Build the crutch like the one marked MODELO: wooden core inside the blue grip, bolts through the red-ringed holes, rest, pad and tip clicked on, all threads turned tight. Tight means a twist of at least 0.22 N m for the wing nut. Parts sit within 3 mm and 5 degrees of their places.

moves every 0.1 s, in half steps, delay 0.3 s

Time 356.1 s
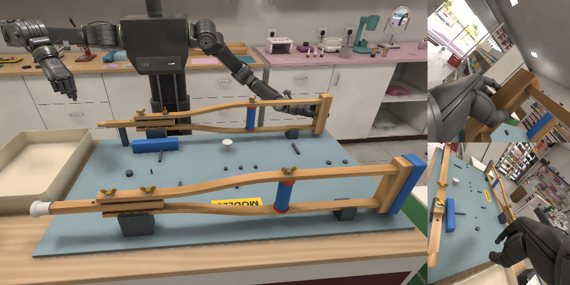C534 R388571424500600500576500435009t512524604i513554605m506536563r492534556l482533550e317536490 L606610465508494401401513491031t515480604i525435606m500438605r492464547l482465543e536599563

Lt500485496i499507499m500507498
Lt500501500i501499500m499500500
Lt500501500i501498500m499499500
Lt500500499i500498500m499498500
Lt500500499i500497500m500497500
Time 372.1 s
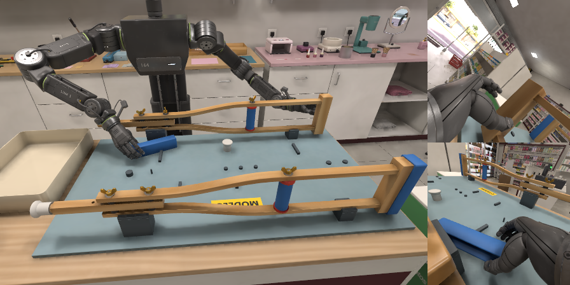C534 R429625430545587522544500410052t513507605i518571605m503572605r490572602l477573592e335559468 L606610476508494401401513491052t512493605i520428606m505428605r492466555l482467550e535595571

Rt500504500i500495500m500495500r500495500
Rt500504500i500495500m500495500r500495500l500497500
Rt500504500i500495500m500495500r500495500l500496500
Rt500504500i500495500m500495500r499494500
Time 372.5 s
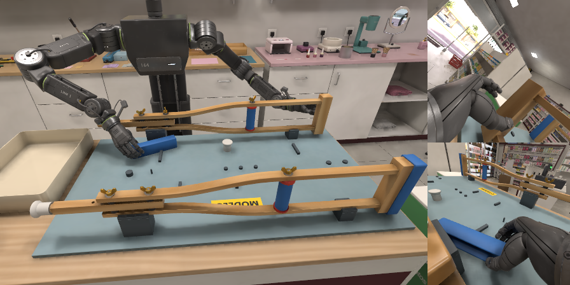C534 R429625430545587522544500410039t513513605i518565605m503565605r490566603l477568592e335559468 L606610476508494401401513491052t512493605i520428606m505428605r492466555l482467550e535595571

Rt500504500i500494500m500495500r499494500l500496500
Rt500504500i500494500m500495500r500494500l500496500
Rt500504500i500494500m500495500r500494500l500496500
Rt499500500i500494500m500495500r500494500l500496500
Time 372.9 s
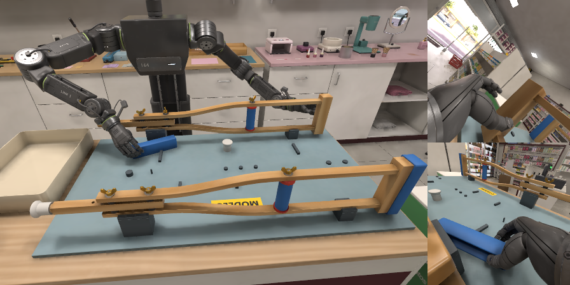C534 R429625430545587522544500410029t513518605i518559605m503559605r489560603l477564592e335559468 L606610476508494401401513491052t512493605i520428606m505428605r492466555l482467550e535595571

Rt500501500i500498500m500499500r500494500l500494500
Rt502522493i499489496m500496498r500496499l500491500
Rt505541481i499480491m500491496r501494498
Rt507547469i499473485m501487493r501491496
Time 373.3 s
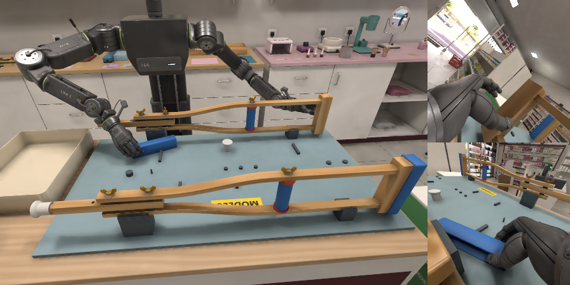C534 R429625430545587522544500410023t513518605i518554606m503554606r489553603l476559592e335559468 L606610476508494401401513491052t512493605i520428606m505428605r492466555l482467550e535595571

Rt504536476i499469482m501486493
Rt503535476i499466481m501484492l501498500
Rt502535477r501494498
hold
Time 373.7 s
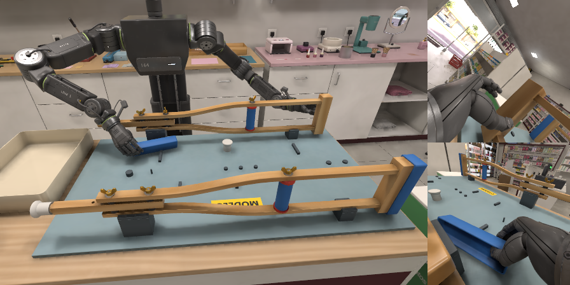C534 R429625430545587522544500410009t516532601i517555606m504552604r490549602l476550592e335559468 L606610476508494401401513491052t512493605i520428606m505428605r492466555l482467550e535595571

hold
hold
R497490501
R496482499
R496474494
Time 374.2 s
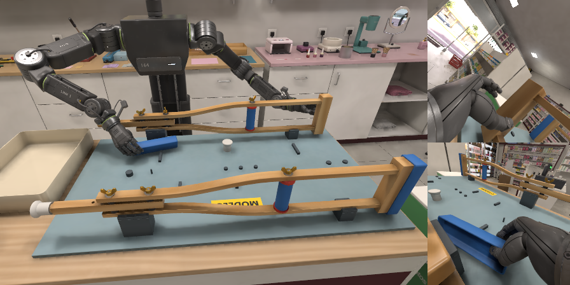C534 R429625430545587522544500410009t517532602i518554606m506552604r490548602l477549592e335559468 L606610476508494401401513491052t512493605i520428606m505428605r492466555l482467550e535595571

R496470488t500535477r500494497e503468492
R494466476
R494460464
R495454460
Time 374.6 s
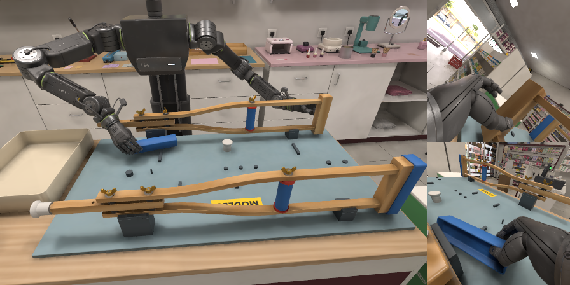C534 R429623429545587522544500410009t517532602i518554606m506552604r490548602l477549592e335557468 L606610476508494401401513491052t512493605i520428606m505428605r492466555l482467550e535595571

R497444461
R502424465t499535478m498484492
R505404468
R508388471e510434497
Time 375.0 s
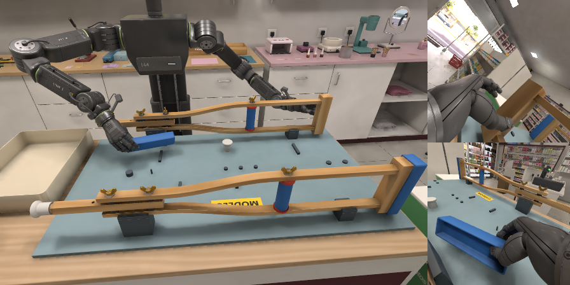C534 R428616423545587522544500410009t517532602i518554606m506552604r489548601l477549592e336550466 L606610476508494401401513491052t512493605i520428606m505428605r492466555l482467550e535594571

R510386474
R508402479t499534478i499465480r501493497
R505424485
R503454492
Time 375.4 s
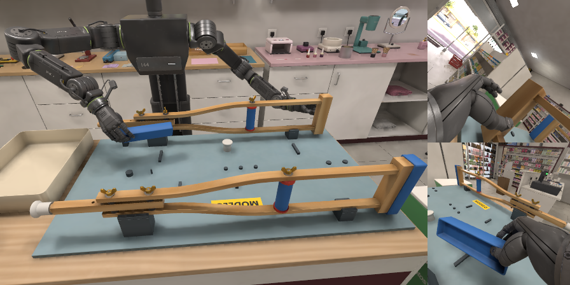C534 R429600417545587522544500410008t516532602i517554606m501551604r489548601l477549592e337540464 L606610476508494401401513491052t512493605i520428606m505428605r492466555l482467550e535594571

hold
Rt499534479i499465480
hold
hold
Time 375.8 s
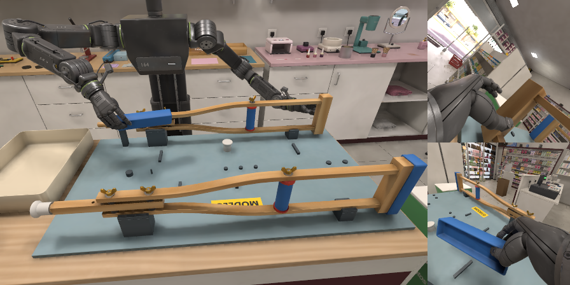C534 R430588414545587522544500410009t515531602i517554606m501551604r489548601l477549592e338534465 L606610476508494401401513491052t512493605i520428606m505428605r492466555l482467550e535594571

hold
L499480502e504492506
R497498501 L499458502e508482514
L499430504e511470523
L497414503e514462526
L497406503e519450528
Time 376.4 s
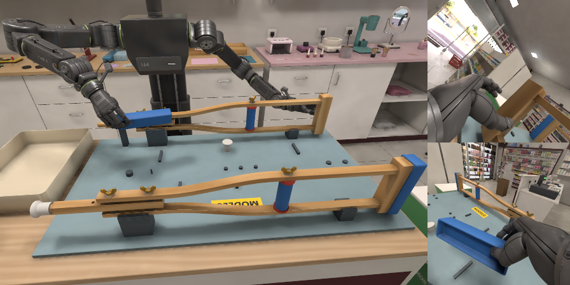C534 R430588414545587522544500410009t515531602i517554606m501551604r489548601l477549592e338534465 L606610476509494401401513491052t512493605i520428606m505428605r492466555l482467550e536594572

L496408501e526440527
Rt498534479m504484491 L497420501e530434522
L498440499e531438515
L498464499e521458508
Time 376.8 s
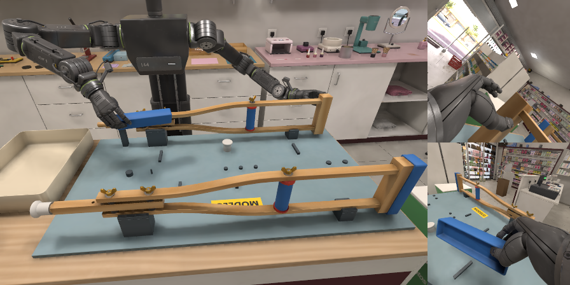C534 R430588414545587522544500410009t515531602i517554606m501551604r489548601l477549592e338534465 L606597476509494401401513491052t512493605i520428606m505428605r492466555l482467550e538588576

hold
hold
L499496504
hold
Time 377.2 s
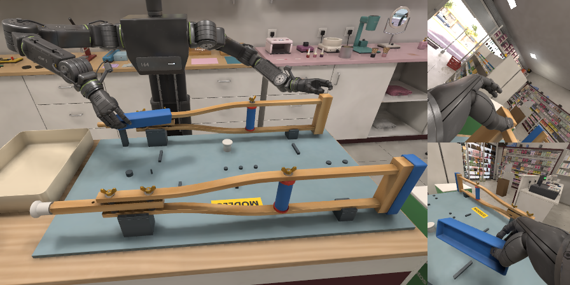C534 R430588414545587522544500410009t514531602i517554606m500550604r489548601l477549592e338534465 L606586476508494401401513491052t512493605i520428606m505428605r492466555l482467550e543577579

hold
B500502500
B500509500
B500518500
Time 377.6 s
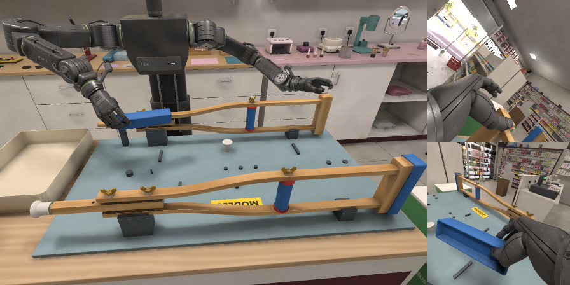C534 R430588414545587522544500410009t514531602i517554606m500550604r489548601l477549592e338534465 L606585476508494401401513491052t512493605i520428606m505428605r492466555l482467550e543577579

B500528500
B500538500
B499546500
B499553500
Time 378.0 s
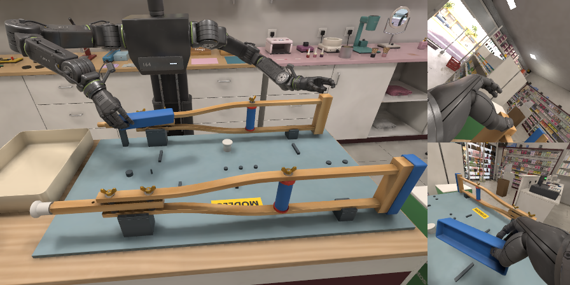C534 R434588415545586522544500410009t514531602i517554606m500550604r489548601l477549592e341534465 L609584476508494401401514491052t512493605i520428606m505428605r492466555l482467550e546577579

Rt499535478m504483490r501494498 B499558500
B500562500
Ri499465479m503484491r501493497l499500500 B500564501
Ri498466480m500486493 B500565501
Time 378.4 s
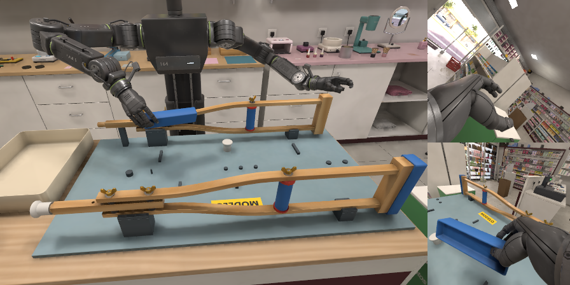C534 R454588416545587522544500410009t514531602i517554606m500550604r489548601l477549592e359534467 L630585478508494401401513491052t512493605i520428606m505428605r492466555l482467550e564577581

B499565500
Rm501485492l501499500 B499563500
Ri498467480m499486492 B499559500
Rm500485492l499500500 B500554500
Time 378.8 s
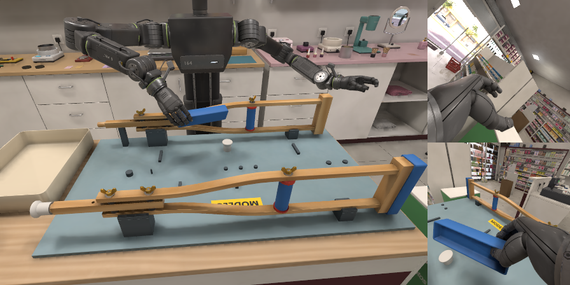C534 R481588418545587522544500410009t514530602i518553606m504551605r489549602l476549592e385534469 L657585480509494401401513491052t512493605i520428606m505428605r492466555l482467550e590577583

Ri498466480m503483490l499499499 B500547500
B500539500
Rm502484491l502498499 B500530500
Rt500536478i498467480m499486493 B500521500
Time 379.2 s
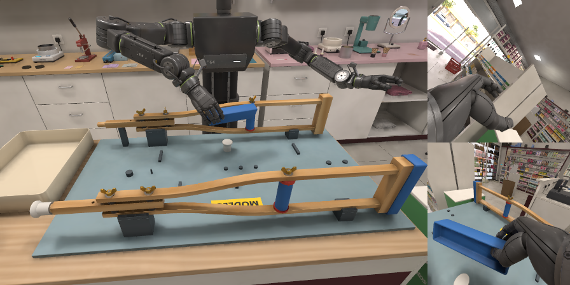C534 R505588421545587522544500410009t514530602i517553606m501551604r489549602l476549592e410534471 L681585483509494401401513491052t512493605i520428606m505428605r492466555l482467550e615577586

B500511501
Rl500499500
Rm501485492
hold
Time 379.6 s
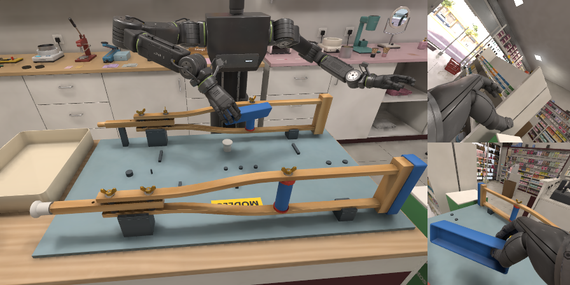C534 R517588422545587522544500410009t514530602i518553606m505551605r489549602l476547591e423534472 L692585484509494401401513491052t512493605i520428606m505428605r492466555l482467550e628577587

Rm500485492l500501500
Rm497487494l501500500
Rm498486493l500501500
Rt501536478m500485492
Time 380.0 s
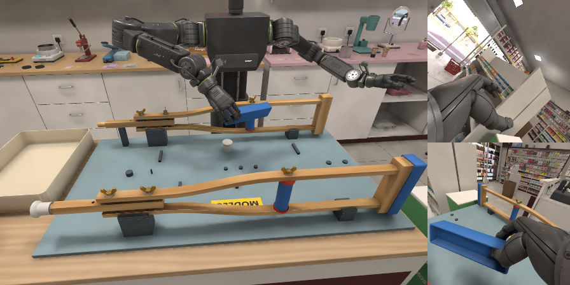C534 R516588422545587522544500410010t514530602i518552606m507551605r489549602l476547591e424534472 L691585484509494401401513491052t512493605i520428606m505428605r492466555l482467550e629577587

hold
hold
Rm504484490l500499500 L497498501
hold
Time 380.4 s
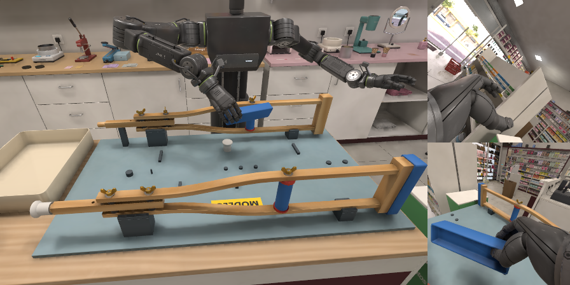C534 R517588422545587522544500410009t513530602i518553606m502551605r489549602l475547591e424534472 L692585484509494401401513491052t512493605i520428606m505428605r492466555l482467550e629577587

hold
Rm505483490l500501500 L489480496498504499500t500504500i500496500m500496500e510480502
L479458488496508499500e518462504
L464430476492512499500t500504500
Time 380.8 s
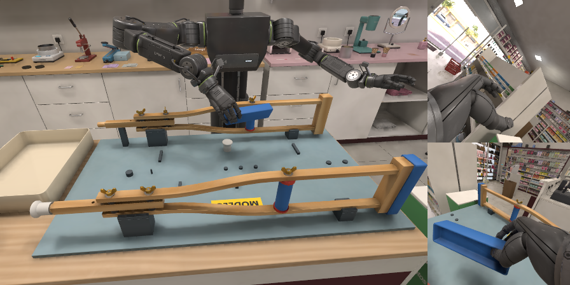C534 R517588422545587522544500410009t513530602i517553606m500550604r489548601l475547591e424534472 L692585484509494401401513491052t512493605i520428606m505428605r492466555l482467550e629577587

Rm503485491l503499500 L454410468490516498500
L447396464490520498500
Ri498467479m503484491l500500501 L442388460488522498500
L440384459488522498500
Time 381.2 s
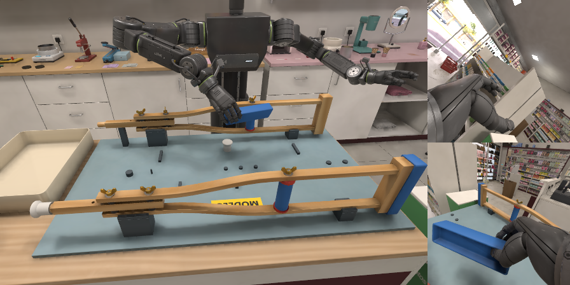C534 R517588422545587522544500410009t513530602i517553606m502550604r489549602l475548591e424534472 L688578481504491400401513495059t512496605i520424606m505425605r492466555l482467550e631572587

L440382459486522497500e521462489
Rm505483490l499501500 L440382459486522497500e523464485
Rm505484491l502500499 L440382459486522497500e524464481
L434388455486524497500e527470472
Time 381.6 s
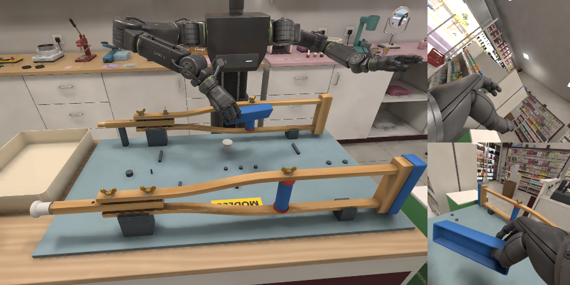C534 R517588422545587522544500410009t513530602i517553606m500550604r489548601l475548592e424534472 L679559474492485401401514506060t512497605i520424606m505425605r492466555l482467550e634565588

L426398452484526496500
Ri498466479m504483490l499499500 L413422447482532498500
L402448443480536497500
Rm503484491 L390472439478540496500
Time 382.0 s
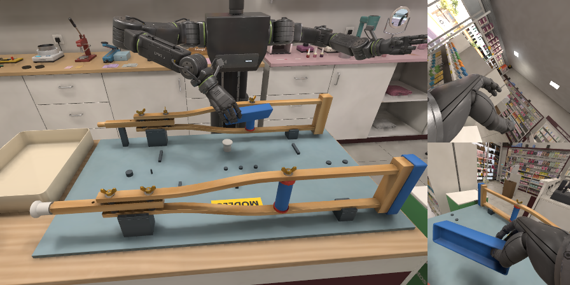C534 R517588422545587522544500410009t513530602i517553606m500550604r489548601l476548592e424534472 L668539467479478405403516518060t512497605i520424606m505425605r492466555l482467550e638558585

Ri498467480m500487494l502500500 L386488439476542496500e526548429
L383496440476542496500e526542424
L384500445476542496500e531508422
Ri498467479m499487493l499500500 L382500449477542494500e538462420
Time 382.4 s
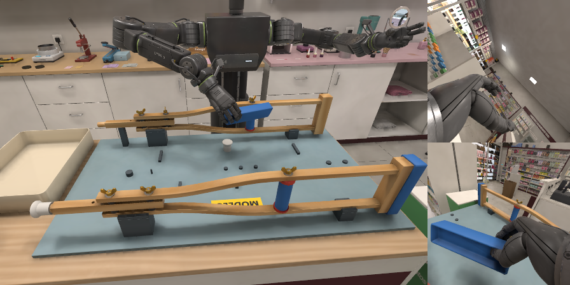C534 R517588422545587522544500410009t514530602i518552606m505551604r489549602l475547592e424534472 L651531457459468415409521536060t512497605i520424606m505425605r492466555l482467550e643559576

L382500455477544494500e540428408
L381500459477544494500e537416399
R499496504t501536478i498467480l502500500 L380502461478544496500e529424385
R501478509505498498500 L380502463478544496500
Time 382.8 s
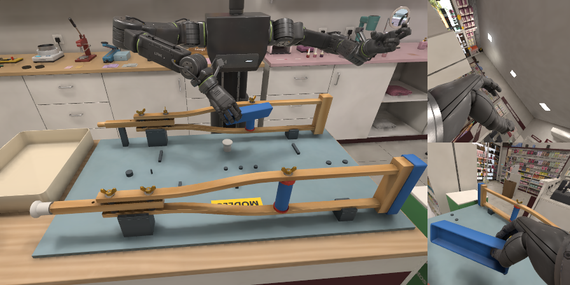C534 R517588422545587522544500410009t514530602i518552606m506551605r489549602l475548592e424534472 L631530448440458432420529553060t512497605i520424606m505425605r492466555l482467550e648562563

R505456515510498495500 L378500466478542496500
R509426522515496493500i498467479m499486492r502491496l499500500 L378500473476542496500
R512402530521496490500 L379500477476542496500
R515384535526496488500 L379500481476542496500
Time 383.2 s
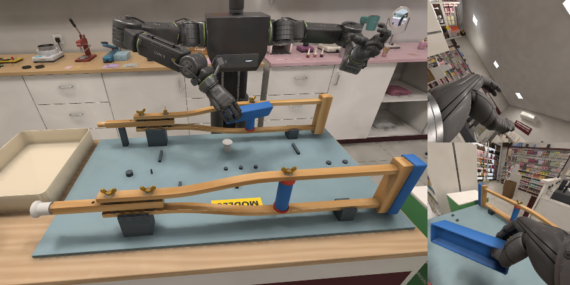C534 R517586422545586524545501411009t514530602i518553606m505551605r489549602l476548592e424533472 L610531441424452456437539567060t512497605i520424606m505425605r492466555l482467550e653549545

R516376538528494487500i498467480r500493496l502499500e504468506 L378502483478542496500e472496377
R518372538528494487500 L377508487478542496500e461508379
R518370538528494487500e508476501 L376514491478542496500e454526385
R518378538526494486500i498467479r501493497l499501500e513472498 L375524497476542496500e448540392
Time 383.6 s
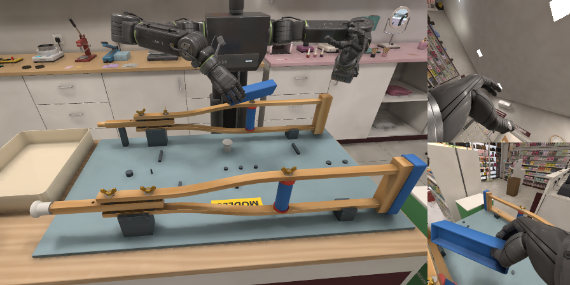C534 R520570427549580535547510412009t514530602i518552606m505551605r490549602l475548592e423530473 L589531438415449483455550574060t512497605i520424606m505425605r492466555l482467550e651543524

R515388535526494488500 L376532502478540496500e443554400
R513410528521494490500 L382536504478538496500e437562409
R509432522515496493500i498467480l502499499 L392534503481536495500e437560422
R505460515 L413526505484530496500e443552439
